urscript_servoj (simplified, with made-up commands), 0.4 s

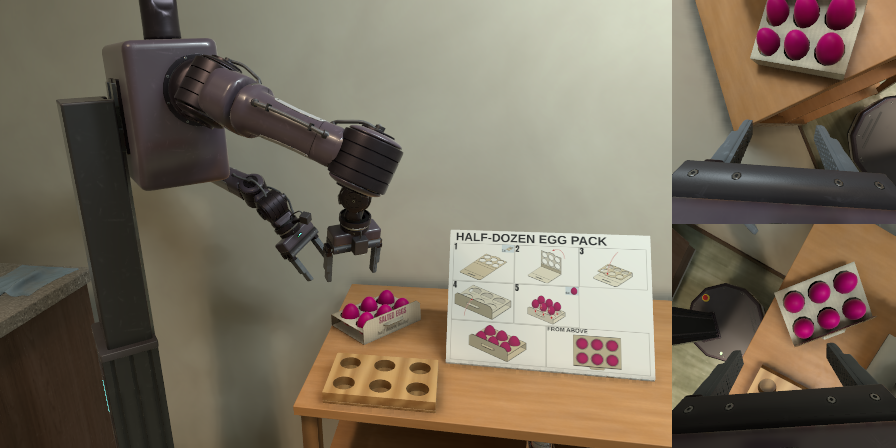R joints 55 57 -81 116 -63 -18 57, 376 -143 192, 5 27 -96, 99 -14 1, 100. L joints 17 48 -66 111 -15 -47 17, 403 85 119, 46 -26 -85, -87 -33 -37, 74. Torso joints 918. Base. Camera -199 -1147 677, 45 84 -31, 87 -49 -5
right: servoj([0.9602, 0.9957, -1.4159, 2.0203, -1.0999, -0.3172, 0.9943])
right: rq_move(22)
left: servoj([0.2982, 0.8365, -1.1509, 1.9443, -0.2640, -0.8213, 0.2999])
left: rq_move(84)
set_torso([0.918])
set_base([0.000, 0.000, 0.0000])

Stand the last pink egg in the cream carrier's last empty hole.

halt
